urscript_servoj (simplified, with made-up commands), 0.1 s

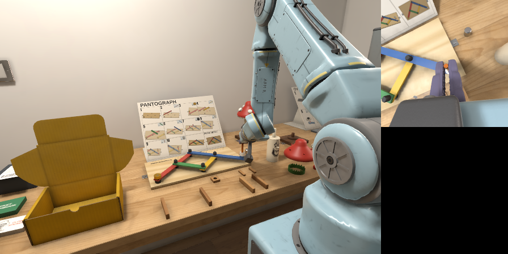R joints 105 41 3 138 19 -61 14, -55 -475 112, -20 -77 -61, -97 25 0, 7. Torso joints 512. Base. Camera 377 144 403, -30 -91 -29, -94 33 -5
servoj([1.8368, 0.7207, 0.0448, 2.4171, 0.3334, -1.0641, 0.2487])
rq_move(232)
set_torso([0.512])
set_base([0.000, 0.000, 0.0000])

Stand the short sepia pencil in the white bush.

servoj([1.8366, 0.7390, 0.0441, 2.4148, 0.3380, -1.0840, 0.2559])
rq_move(255)
